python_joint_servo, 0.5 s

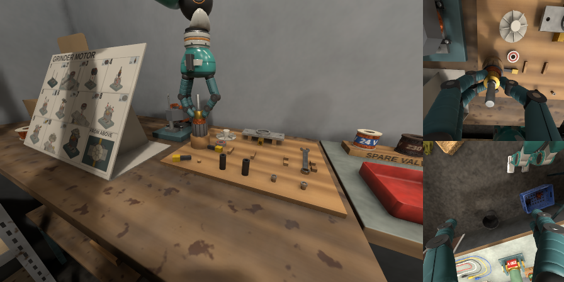R joints 79 112 -53 132 114 -88 -47, 304 -357 194, 0 0 -100, 0 100 0, 126, tips 0 -75 146, 12 74 147, -12 74 147. L joints 125 88 -122 106 -71 68 -38, 439 370 110, 0 0 -100, 33 -94 0, 17, tips 0 16 144, 12 -17 146, -12 -17 146. Torso joints 467. Base. Head 44 23. Camera 174 65 193, 66 65 -38, 70 -71 0
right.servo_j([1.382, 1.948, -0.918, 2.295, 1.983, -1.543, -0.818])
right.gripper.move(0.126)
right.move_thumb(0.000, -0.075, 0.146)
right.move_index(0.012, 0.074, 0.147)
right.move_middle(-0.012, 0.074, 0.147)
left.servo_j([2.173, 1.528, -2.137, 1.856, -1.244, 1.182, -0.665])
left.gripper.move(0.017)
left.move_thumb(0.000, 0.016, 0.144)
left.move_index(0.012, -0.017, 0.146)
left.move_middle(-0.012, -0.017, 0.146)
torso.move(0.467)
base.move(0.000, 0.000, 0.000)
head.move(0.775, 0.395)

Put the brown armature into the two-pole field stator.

right.servo_j([1.381, 1.951, -0.920, 2.296, 1.983, -1.539, -0.822])
left.servo_j([2.231, 1.555, -2.095, 1.842, -1.211, 1.284, -0.678])
left.gripper.move(0.002)
left.move_thumb(0.000, -0.017, 0.125)
left.move_index(0.012, 0.010, 0.133)
left.move_middle(-0.012, 0.011, 0.132)
